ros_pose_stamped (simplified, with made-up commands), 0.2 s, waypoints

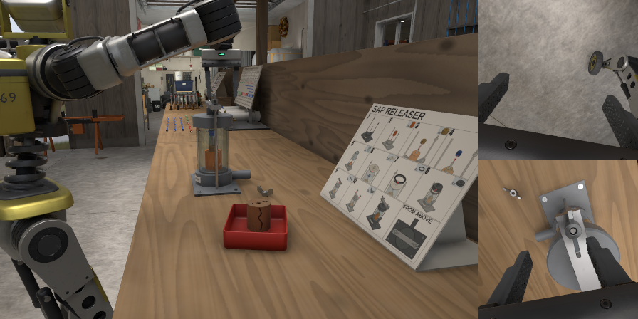R 449 -208 295, 0 0 -100, -77 64 0, 64. L 161 554 251, 0 0 -100, 0 -100 0, 110. Base. Camera -244 -986 342, 68 70 -23, 71 -70 -1
right_pose: {position: {x: 0.4487, y: -0.2082, z: 0.2953}, orientation: {x: 0.424, y: -0.906, z: 0.002, w: 0.001}}
right_gripper: {position: 0.0641}
left_pose: {position: {x: 0.1605, y: 0.5541, z: 0.2512}, orientation: {x: -1.000, y: 0.000, z: 0.000, w: 0.000}}
left_gripper: {position: 0.1100}
base: {forward: 0.0000, left: 0.0000, turn_left: 0.000}

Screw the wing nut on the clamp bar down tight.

right_pose: {position: {x: 0.4669, y: -0.2182, z: 0.2951}, orientation: {x: 0.420, y: -0.907, z: 0.002, w: 0.000}}
left_pose: {position: {x: 0.1601, y: 0.5534, z: 0.2518}, orientation: {x: -1.000, y: 0.000, z: 0.000, w: 0.000}}
base: {forward: -0.0001, left: -0.0001, turn_left: 0.000}
